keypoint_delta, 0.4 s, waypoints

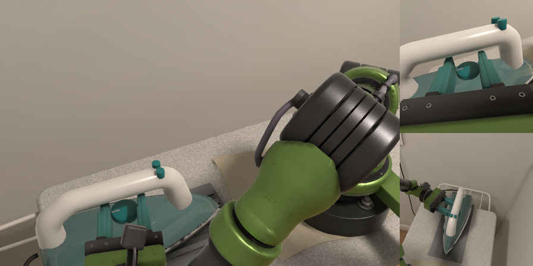R -108 495 417, -17 7 98, 99 0 17, 40. Camera 1477, 0 65 76, 100 0 0

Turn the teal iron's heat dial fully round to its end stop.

R462496501573507517565508484
